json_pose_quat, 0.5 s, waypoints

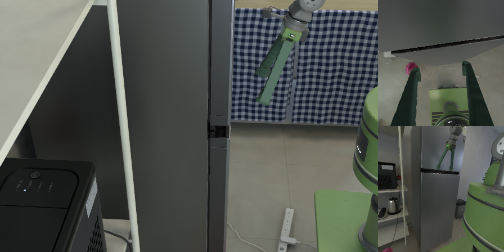R 535 58 610, 34 1 -94, 6 -100 1, 140. Camera 541 1515 1484, 12 -81 -58, -99 -14 -1
{"arm": {"position": [0.535, 0.058, 0.610], "rotation": [0.002, -0.984, -0.029, -0.173], "gripper": 0.140}}

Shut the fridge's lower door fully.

{"done": true}
